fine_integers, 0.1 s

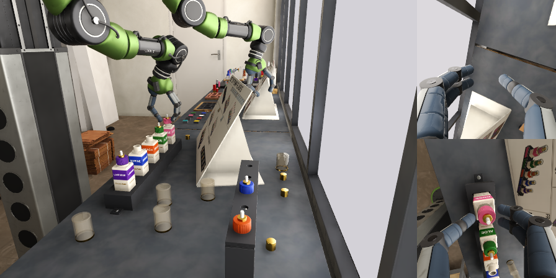R 213 234 134, 13 0 -99, 99 0 13, 35, tips 0 -27 145, 12 25 146, -12 25 146. L 554 559 180, 34 -1 -94, -93 -17 -34, 40, tips 0 29 146, 12 -28 147, -12 -28 147. Base. Camera 550 -711 377, -18 93 -32, 98 18 -2
21307,23418,13365,21578,21489,1491,3472,0,-2661,14483,1151,2529,14628,-1152,2512,14634,55369,55876,18000,-22103,18693,-3990,3985,0,2886,14552,1152,-2825,14682,-1151,-2794,14669,0,0,0

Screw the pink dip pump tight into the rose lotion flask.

21331,23272,13388,13671,27574,1735,3492,0,-2688,14480,1151,2541,14621,-1151,2537,14628,55375,55857,18006,-22105,18694,-3995,4020,0,2925,14529,1152,-2853,14715,-1152,-2816,14722,3,1,2
